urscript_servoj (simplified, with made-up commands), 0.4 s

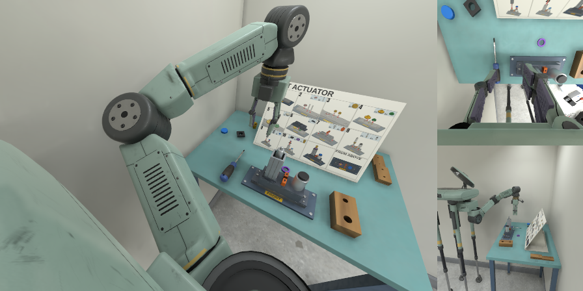R joints -74 112 64 99 62 111 -36, 634 140 212, -1 0 -100, 2 -100 0, 52. Torso joints 599. Base. Camera 226 45 484, 62 40 -68, 54 -84 0
servoj([-1.2922, 1.9554, 1.1104, 1.7251, 1.0811, 1.9312, -0.6321])
rq_move(145)
set_torso([0.599])
set_base([0.000, 0.000, 0.0000])

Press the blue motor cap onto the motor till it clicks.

servoj([-1.2966, 1.9027, 1.2903, 1.5900, 1.2220, 1.8305, -0.4029])
set_base([0.000, 0.000, -0.0002])
